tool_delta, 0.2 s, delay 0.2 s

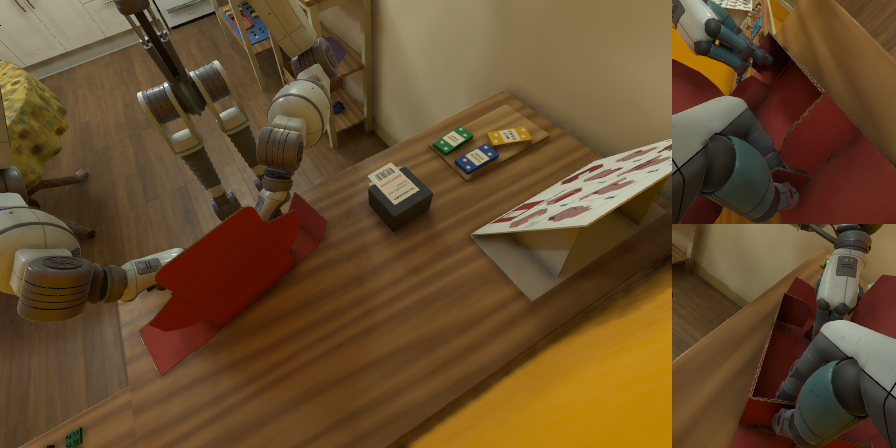R -408 631 244, 0 100 0, 82 0 57, 0, tips 19 47 153, 28 62 154, 8 56 79. L -210 658 335, 26 92 -29, 74 0 67, 0, tips 22 -48 153, 25 -65 154, 9 -57 76. Base. Camera 688, -10 85 52, 99 11 0

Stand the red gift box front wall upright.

R502498508500501500501t508516495i501481491m500499501 L503500507500501500500t502480493i502515494m500501503 B500500500
